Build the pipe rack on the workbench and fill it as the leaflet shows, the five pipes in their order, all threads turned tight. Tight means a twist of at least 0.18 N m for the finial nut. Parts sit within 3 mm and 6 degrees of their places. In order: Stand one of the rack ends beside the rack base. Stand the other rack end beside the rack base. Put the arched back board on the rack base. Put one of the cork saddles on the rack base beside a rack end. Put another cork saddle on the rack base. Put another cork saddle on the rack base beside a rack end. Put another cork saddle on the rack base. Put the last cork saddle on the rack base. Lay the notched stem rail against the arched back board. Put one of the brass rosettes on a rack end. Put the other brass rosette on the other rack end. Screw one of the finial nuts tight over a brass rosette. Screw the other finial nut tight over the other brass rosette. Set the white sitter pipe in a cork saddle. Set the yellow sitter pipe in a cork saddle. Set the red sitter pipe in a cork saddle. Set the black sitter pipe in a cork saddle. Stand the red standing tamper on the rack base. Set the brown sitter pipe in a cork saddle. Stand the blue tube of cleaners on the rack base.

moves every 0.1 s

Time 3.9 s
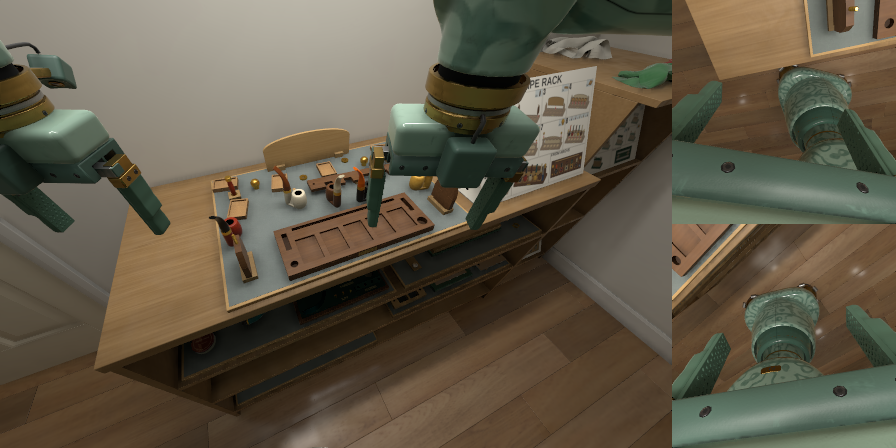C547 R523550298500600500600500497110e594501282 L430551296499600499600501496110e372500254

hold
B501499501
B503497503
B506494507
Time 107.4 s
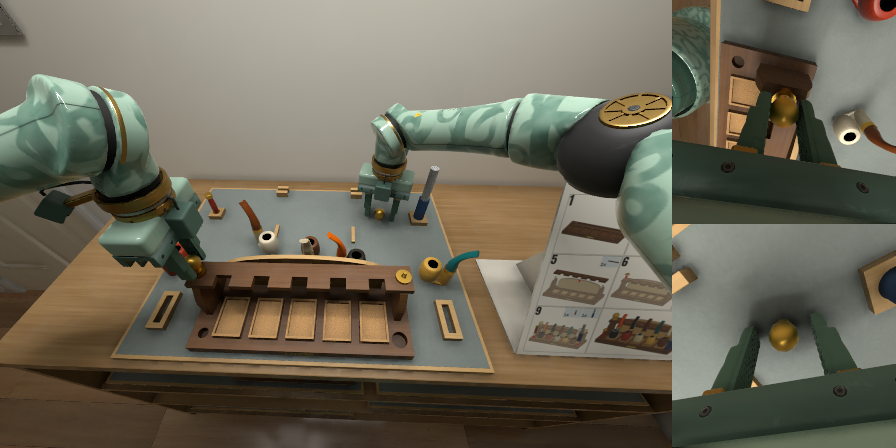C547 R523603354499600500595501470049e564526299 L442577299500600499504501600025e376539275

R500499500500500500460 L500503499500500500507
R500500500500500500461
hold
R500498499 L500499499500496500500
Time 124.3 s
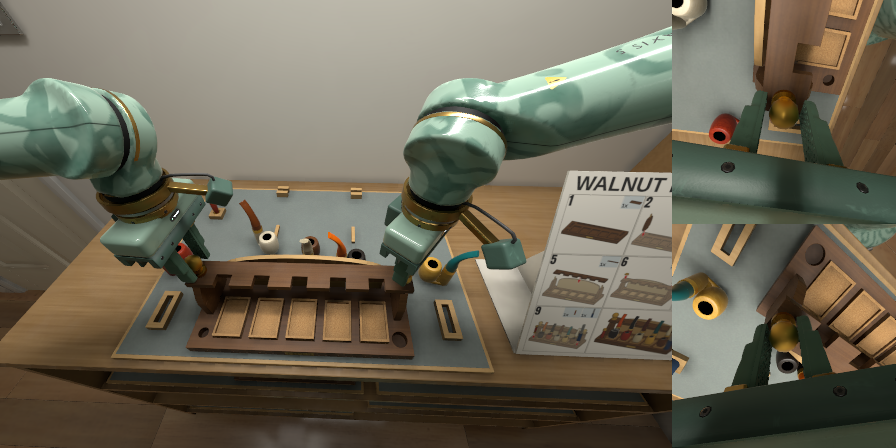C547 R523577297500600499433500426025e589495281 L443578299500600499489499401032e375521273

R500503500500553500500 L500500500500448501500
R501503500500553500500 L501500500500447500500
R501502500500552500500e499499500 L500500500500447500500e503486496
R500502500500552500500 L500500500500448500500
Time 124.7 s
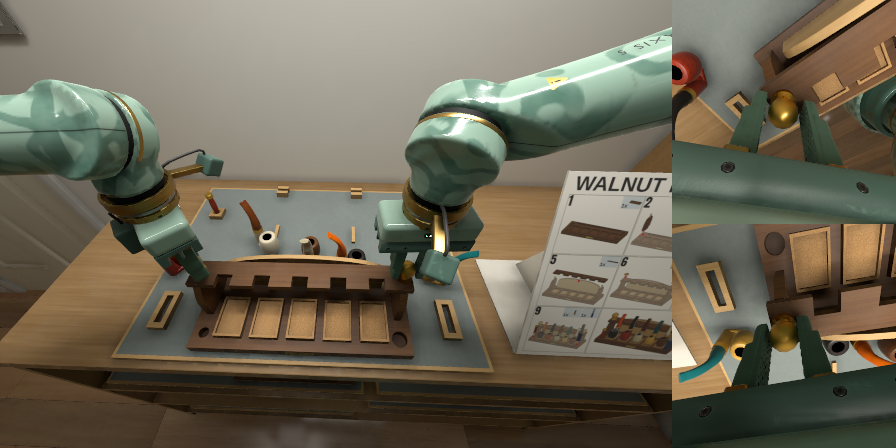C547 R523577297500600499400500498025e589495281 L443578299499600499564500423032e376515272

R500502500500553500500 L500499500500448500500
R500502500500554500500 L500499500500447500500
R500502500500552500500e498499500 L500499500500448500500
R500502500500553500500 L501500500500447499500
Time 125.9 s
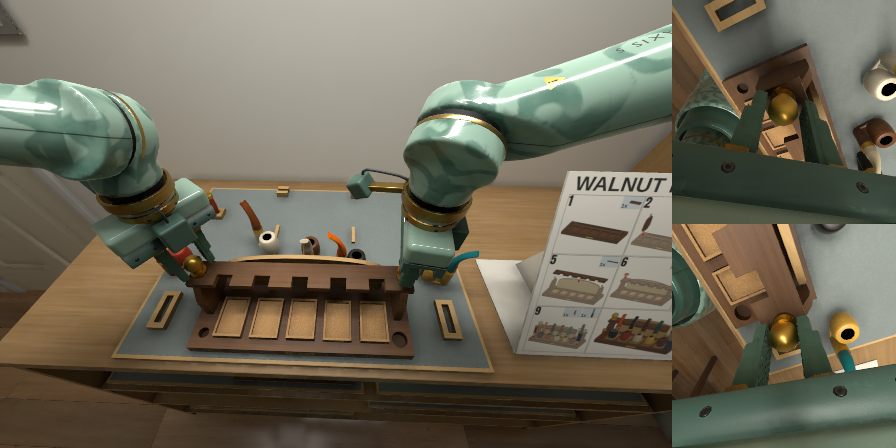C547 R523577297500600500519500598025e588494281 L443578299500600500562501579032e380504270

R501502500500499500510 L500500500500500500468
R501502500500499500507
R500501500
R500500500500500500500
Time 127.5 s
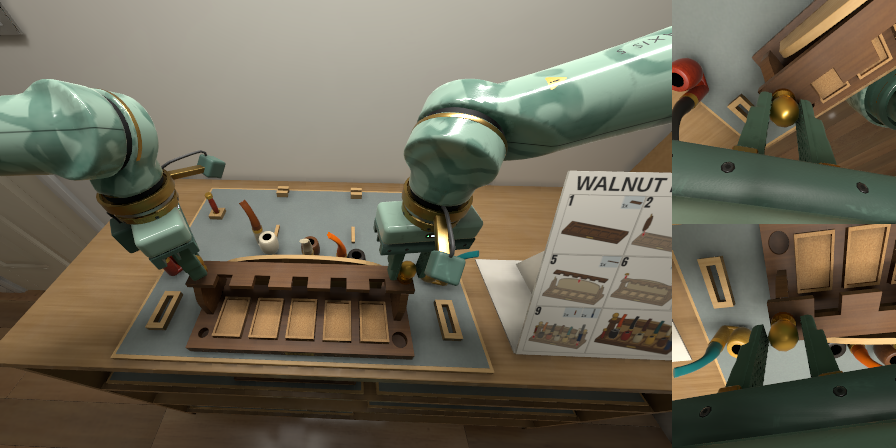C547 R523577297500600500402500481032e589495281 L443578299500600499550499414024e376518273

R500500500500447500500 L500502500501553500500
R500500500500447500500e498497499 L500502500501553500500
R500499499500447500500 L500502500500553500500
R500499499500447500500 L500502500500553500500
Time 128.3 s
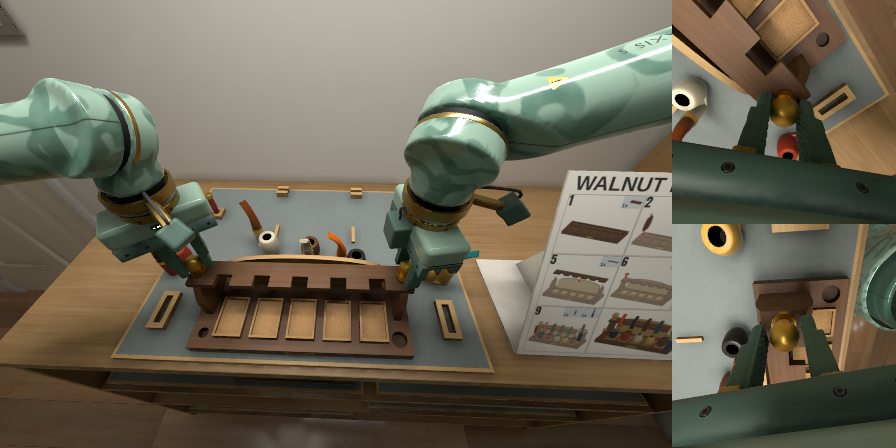C547 R524577297500600500523500403032e589495281 L443578299499600499411499454024e375527274

R500499500500447500500 L500503499501553499500
R500500500499447500500 L500503499500553500500
R500500500499448500500 L500503499500553500500
R500500500500447500500e499497499 L500503499500553500500
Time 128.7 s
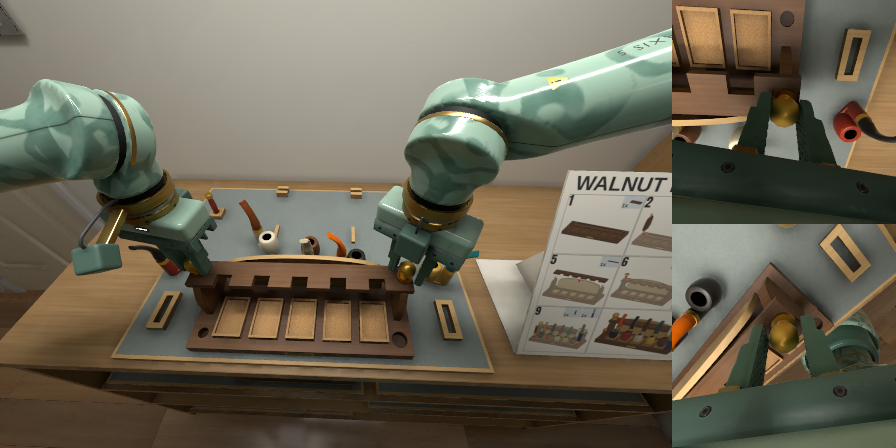C547 R523577297500600499586500449032e589496281 L443578299500600500405500532024e375532275

R500499499501447500500 L500503499500553500500
R499499499500447500500 L500503499500553500500
R500500500500447500500 L500503499500553500500
R500500500500447500500 L500503499499553500500
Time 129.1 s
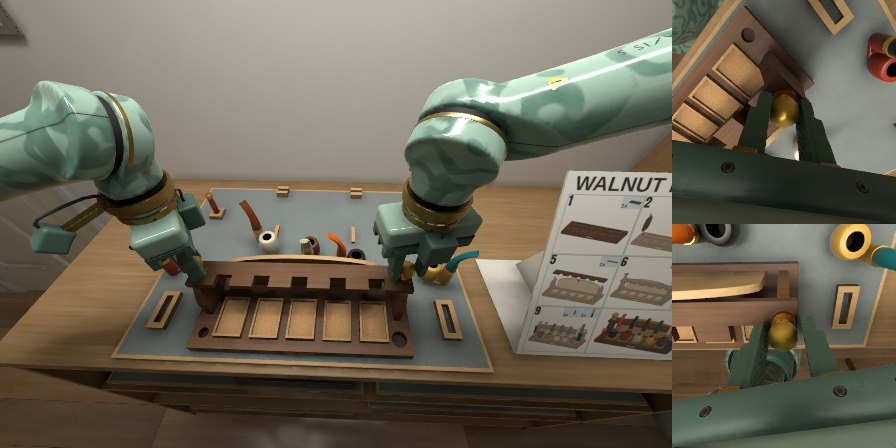C547 R524577297500600500596500528032e589496281 L443578299500600500458500591024e376537275

R500499500500451500500 L500503499499549500500
R500499500500469500500 L500503499500531500500
R500500500 L500502499500511500500
hold
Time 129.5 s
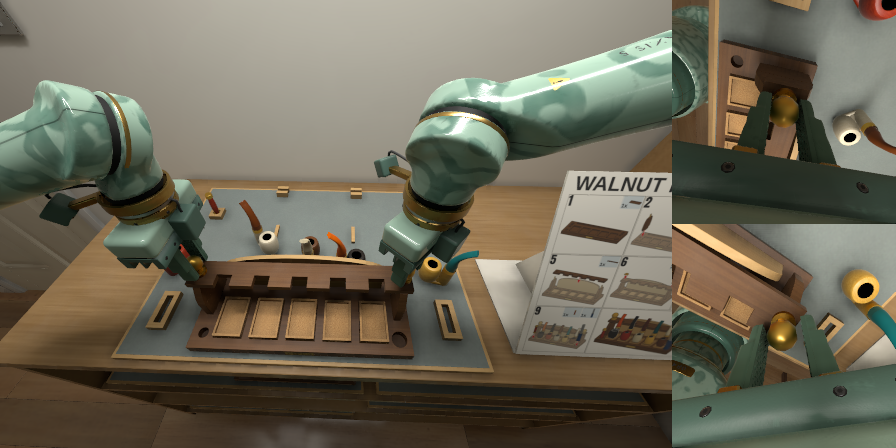C547 R524577297500600499573501568032e590496281 L443578299500600500504500600024e376540276

hold
R500499500500500500468 L500502499500499500510
L500502499500499500508
L500502500
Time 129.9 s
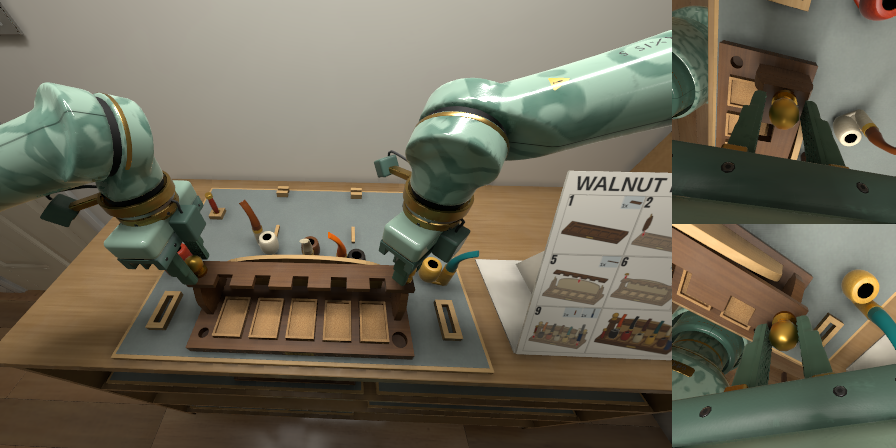C547 R524577297500600499573501568025e590496281 L443579299500600500504500600034e376541276

hold
R500500499500504500500 L500499499500497500500
R500500499500522500500 L500499499500479500500
R500500499500542500500e498497499 L500499499500459500500
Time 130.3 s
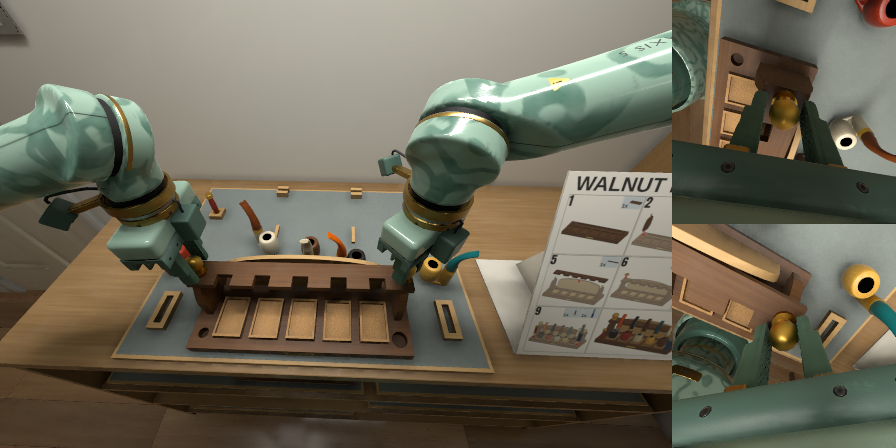C547 R524577297500600500582500557025e590497281 L443579299500600500490500600032e376540276

R500500500500552500500 L500499500500451500500
R500500500500553500500 L500499500500450500500
R500501500500553500500 L501499500500449500500
R500501500500552500500 L501499500500450500500
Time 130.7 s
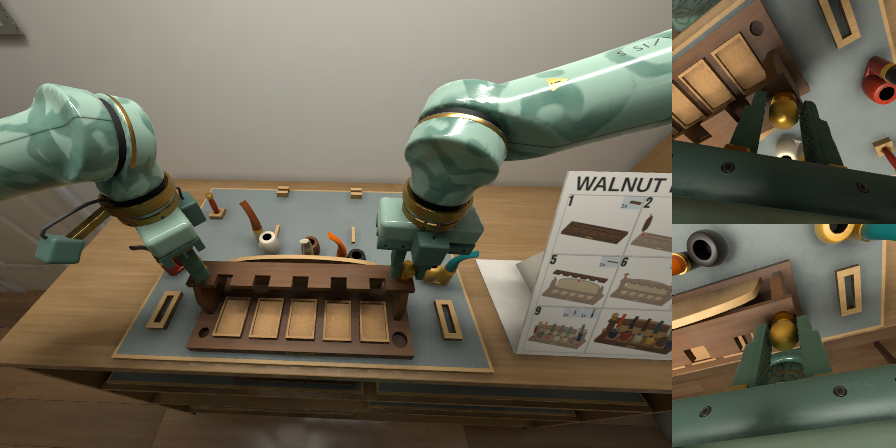C547 R524577297500600499598500481025e589496281 L443579299500600499424500565032e376534275

R500501500500553500500e498499500 L500499500500450500500
R500501500500553500500 L500499500500450500500
R500501500500553500500 L500499500500449500500
R500502500501553500500 L500499500500449500500
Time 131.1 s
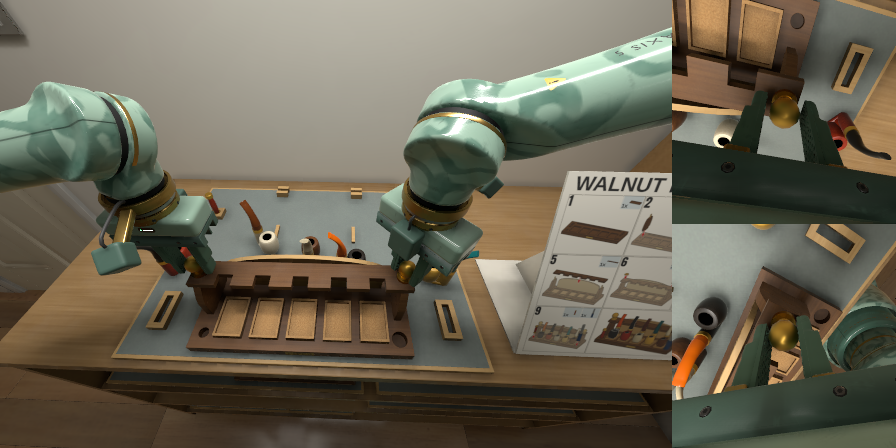C547 R524577297500600499563499422025e589496282 L443579299500600500400500504032e375529274

R500502500501553500500e498499500 L500499500500449500500
R500502500500552500500 L500499499500450500500
R500502500500552500500 L500499500499450500500
R500502500500553500500 L500499500499450500500
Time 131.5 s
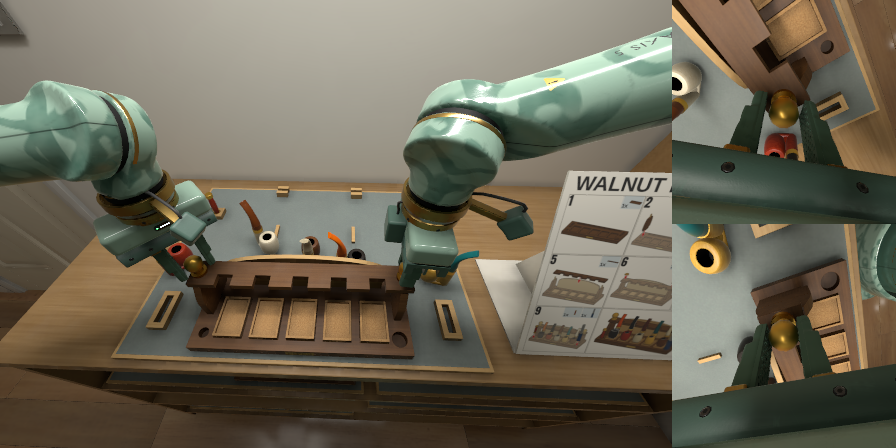C547 R523577297500600499487499401025e589496282 L443578299500600500427500432032e375525274

R500502500500553500500 L500499500500450500500
R501502500500553500500e499499500 L501500500500450500500e500486499
R501503500500552500500 L501500500500450500500
R500503500500553500500 L500499500500450500500
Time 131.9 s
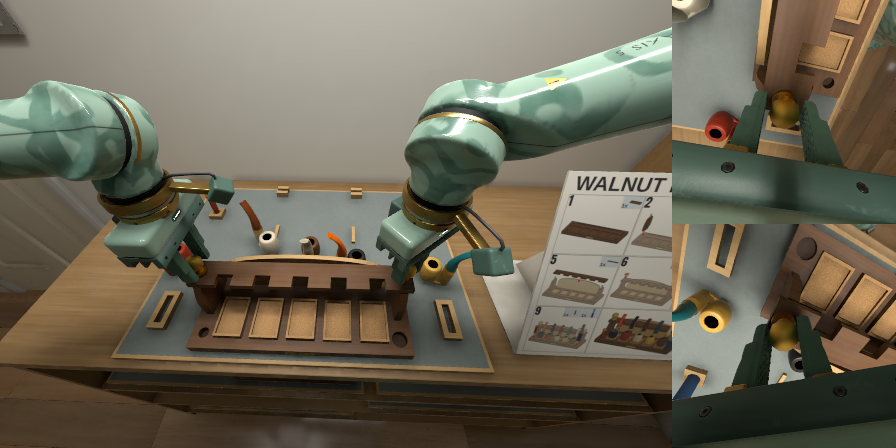C547 R523577297500600499414499449025e589496281 L443578300500600500504500400032e376520273

R500503500500553500500 L500499500499450500500
R500503500500553500500e498499500 L500500500499450500500
R501502499500553500500 L500500500500449500500
R501502499500552499500 L500499499500450500500
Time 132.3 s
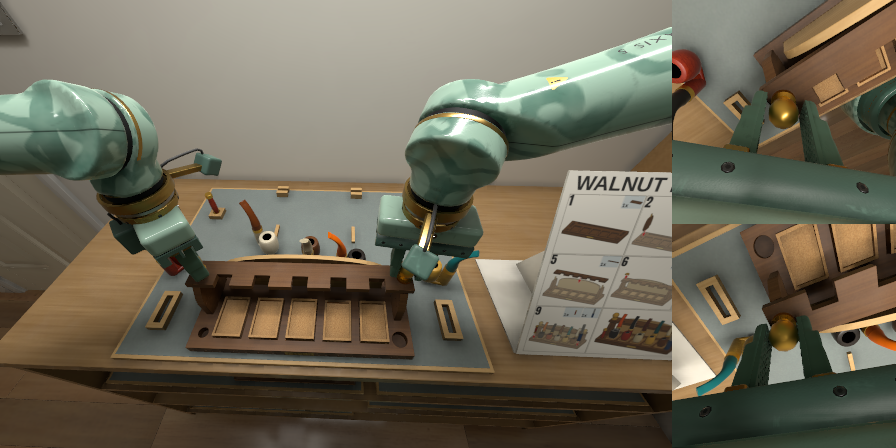C547 R523577297499600500404499527025e589495281 L443578299500600499573500431032e376515272

R500502500500553499500 L501499500500450500500
R500502500500553500500 L501500500500450500500
R500502500500553500500e498500501 L500500500500449500500
R500502499500553500500 L500499500499453500500
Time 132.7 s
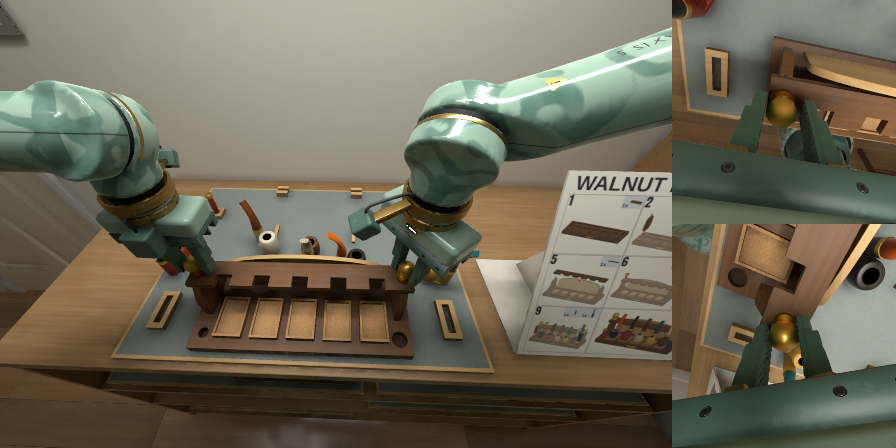C547 R523577297500600500445500584025e589495281 L443578299500600500600500492032e377510271

R500502499500552500500 L500499500499472500500
R501502500499549500500e500500500 L500500500500490500500
R500502500499530500500
R500502500500510500500
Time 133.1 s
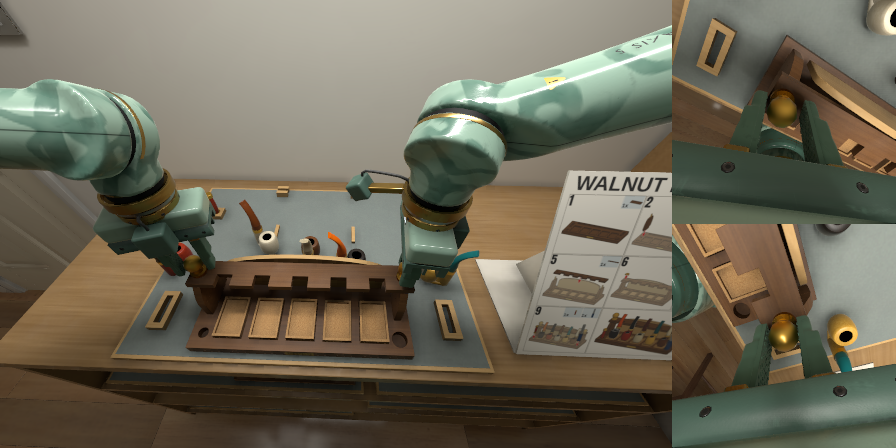C547 R524577297500600499515501599025e588495281 L443578299500600499596501528032e378508271

hold
hold
R500502500500500500510 L500500500500500500468
R500502500500500500507
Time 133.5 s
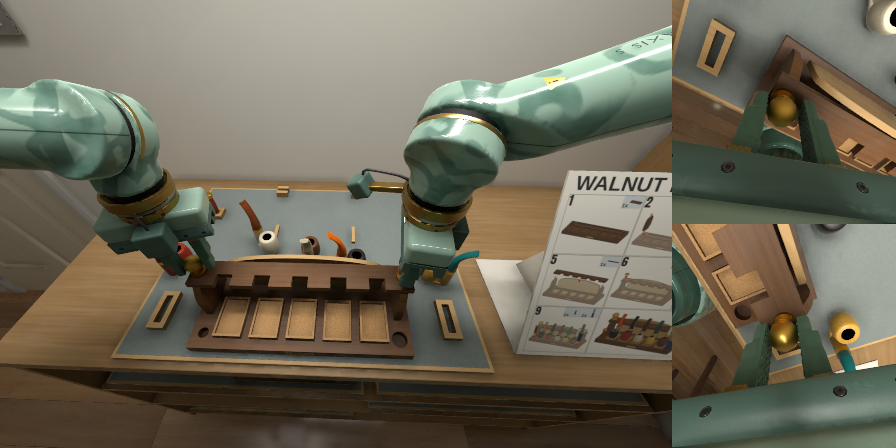C547 R523577297500600499520501598027e588495281 L443578299500600499596500528024e378509271

hold
hold
R500499499500496500500
R500499499500477500500
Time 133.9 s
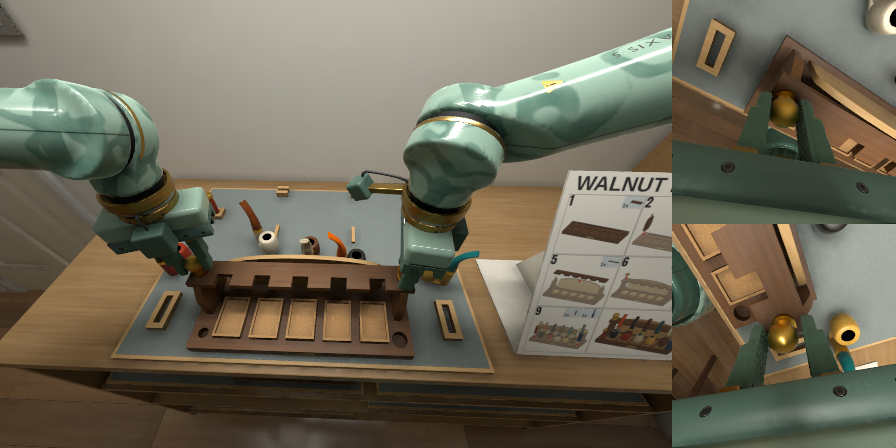C547 R523578297500600499519501598032e588495281 L443578299500600499596500528024e378509271

R500499500500457500500
R500500500500449500500
R500499499500447500500
R500499499500447500500
